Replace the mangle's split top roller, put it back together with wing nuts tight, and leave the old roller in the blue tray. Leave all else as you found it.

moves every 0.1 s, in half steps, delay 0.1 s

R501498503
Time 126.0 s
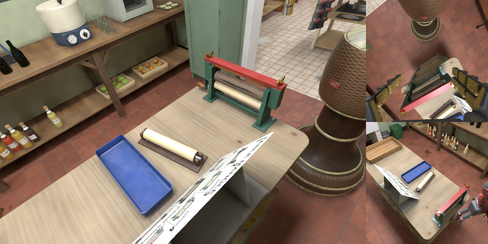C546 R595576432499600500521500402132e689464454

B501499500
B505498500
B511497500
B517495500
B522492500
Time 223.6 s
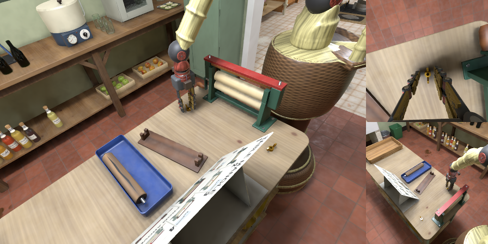C546 R487659429500600500587500548040e551508446

hold
hold
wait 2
R501498503500500500460
hold
hold
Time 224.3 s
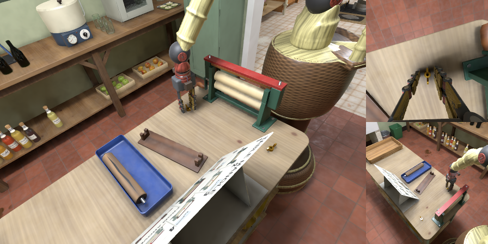C546 R487660429500600500587500548040e551508446

hold
hold
hold
hold
hold
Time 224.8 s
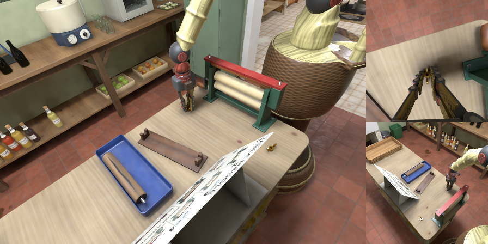C546 R487660429500600500587500548017e551508446

hold
hold
R501484503
R501462503
R501434503
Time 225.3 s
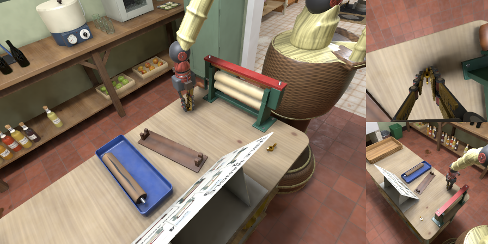C546 R487658429500600500587500548016e551508446

R505408504
R507390509
R513380513
R519380517
R526380524501502498500
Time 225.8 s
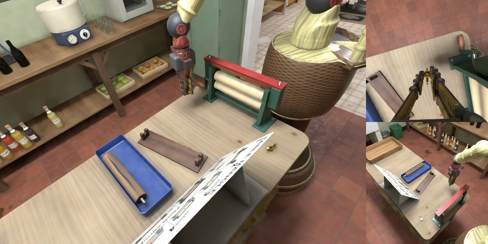C546 R490632430499600500587501548016e563493450

R533384533
R545392541
R558404552501502498500
R570418560501504498500
R576440567
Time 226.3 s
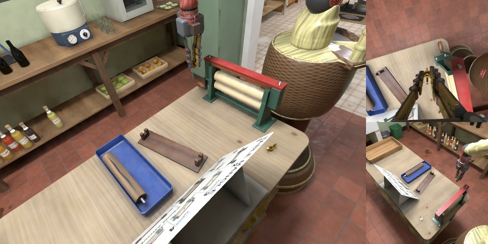C546 R501605440499600500588501547016e583476458

R578466567501502496500
R567492557501502496500
R545510541
R526514524
hold
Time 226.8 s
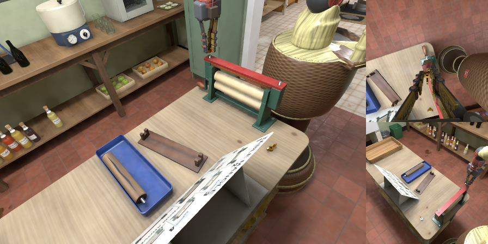C546 R517601454500600500589500546016e600469464

hold
hold
hold
hold
R501504503
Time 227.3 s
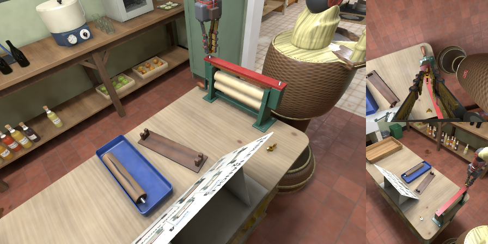C546 R518601454500600500589500545016e600469464

R499510502
R499512502
R502510501
R504508501
R504506501
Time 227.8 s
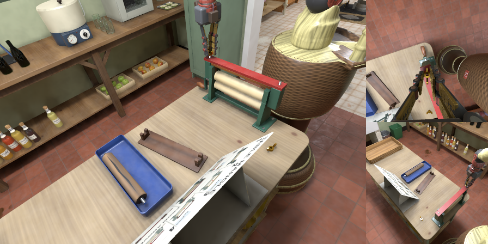C546 R518605454500600500589500545016e598470464

R501506503
R501506503
hold
R502502501
hold
hold
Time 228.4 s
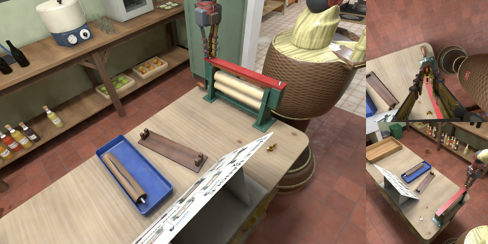C546 R518606454500600500589500545016e597470464

R502502501500546500500
R502500501500590500500
R502500501500608500500
R502500501500610500500
R502500501500610500500
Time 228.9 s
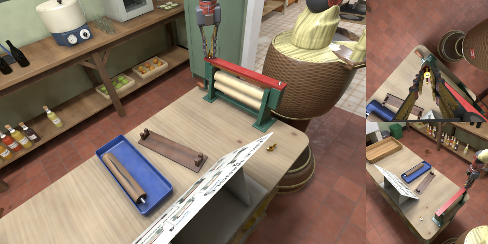C546 R518606454500600500599500487016e598470464

R502500501500610500500
R502500501502610501500
R500500500503610499500
R500500500501610498500
R500500500500610500500
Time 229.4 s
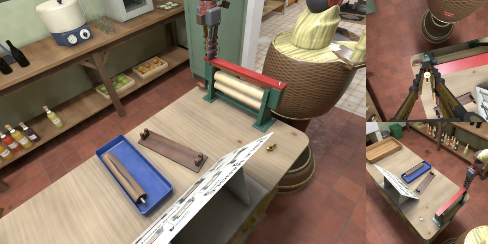C546 R518606454501600500543500410016e597470464

R500500500501610503500
R500500500501612503500
R499500502502612501500
R499500502500602500500
R499500502500566500500
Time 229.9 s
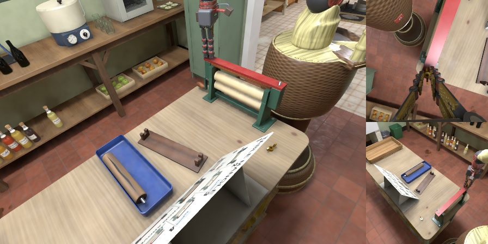C546 R518606454500600500447500415016e597470464

hold
hold
hold
R499500502500500500511
hold
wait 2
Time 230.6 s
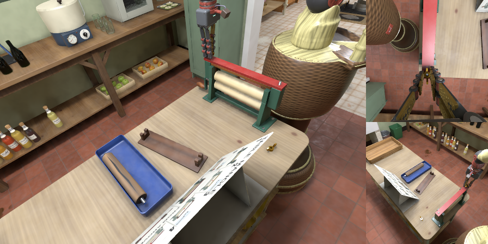C546 R518606454501600499432500427017e597470464

hold
hold
R504488501
R501474503
R501464503
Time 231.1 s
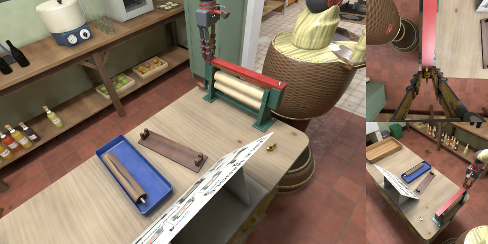C546 R518606454501600500432500427028e598470464

R504462506
R512470521
R522484546
R523494548
R515498529
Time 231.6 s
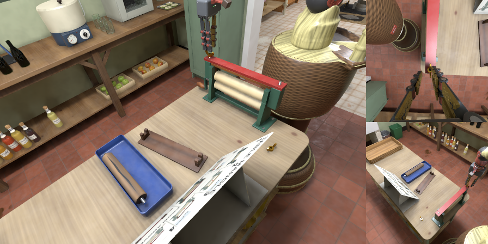C546 R520599458500600500432500427028e604468466

hold
R501500498502500501500
hold
hold
R503504503500500500472
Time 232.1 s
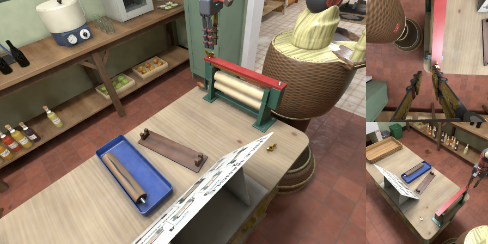C546 R521599462500600500432500427028e605467467

R503514503
R502520501
R506518496
R528512469
R544506441
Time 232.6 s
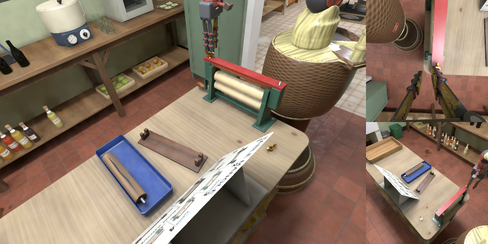C546 R522603461500600500432500427022e603468467

R523500428
R485498433
R440498465
R417500501
R421500545
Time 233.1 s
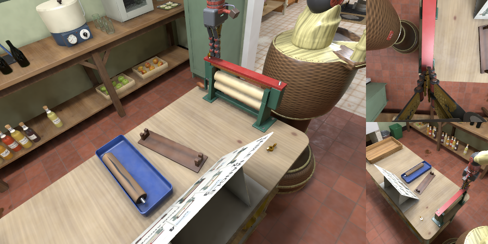C546 R522604446500600501432501427000e600469462

R447498575
R491494581
R533494571
R569496534
R586498496
